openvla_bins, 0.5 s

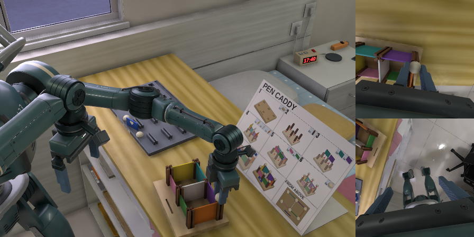R -221 115 919, -1 80 60, -37 56 -74, 110. L 120 219 1146, -3 80 60, 30 58 -76, 25. Base. Camera 980, 1 -80 -60

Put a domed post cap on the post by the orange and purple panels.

128 128 128 128 128 128 255 128 135 133 126 128 128 0 128 128 128
